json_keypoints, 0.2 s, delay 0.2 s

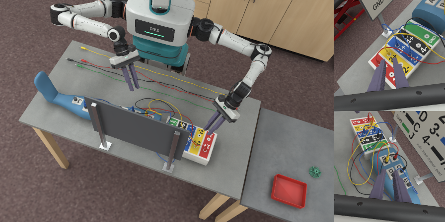R 456 -5 252, 46 45 -76, 78 -62 10, 20. L 528 389 168, 51 -33 -80, -68 -72 -14, 19. Base. Camera 1198 262 1449, -48 -6 -87, -26 96 8
{"right": {"points": [400.7, -59.2, 343.6, 440.6, 7.3, 249.9, 471.6, -17.5, 254.0]}, "left": {"points": [467.4, 428.8, 263.1, 515.0, 375.1, 165.0, 541.8, 403.2, 170.4]}, "base": [0.0, 0.0, 0.000]}

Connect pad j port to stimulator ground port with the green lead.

{"right": {"points": [386.3, -120.9, 382.6, 408.6, -78.3, 270.9, 442.4, -98.6, 277.0]}, "left": {"points": [457.3, 430.5, 316.6, 485.3, 397.9, 202.9, 516.3, 420.6, 210.8]}}
